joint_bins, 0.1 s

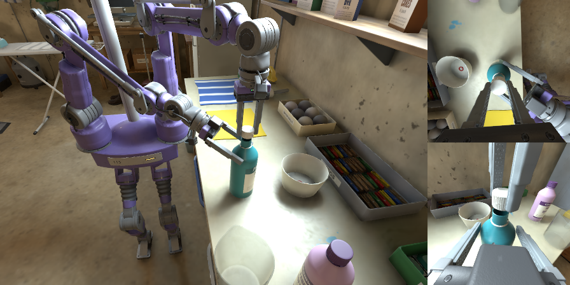R joints -57 17 121 -13 20 7, 347 397 170, 52 75 -41, 82 -57 0, 80. L joints 33 0 80 4 83 146, 350 400 247, 0 0 -100, -2 -100 0, 35. Torso joints 285. Camera 842 224 596, -79 13 -61, 16 99 0

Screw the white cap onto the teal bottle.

128 131 131 128 128 128 255 128 128 128 128 128 128 65 128
